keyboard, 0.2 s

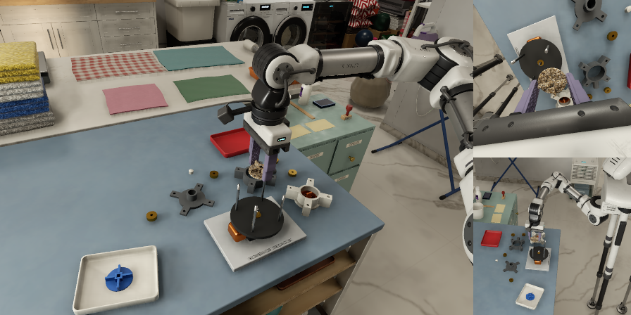R 82 409 520, 1 100 0, -42 1 91, 51. Base. Camera 582, 4 60 80, 100 -7 0

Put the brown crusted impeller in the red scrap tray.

> a4 w44 e5 x10
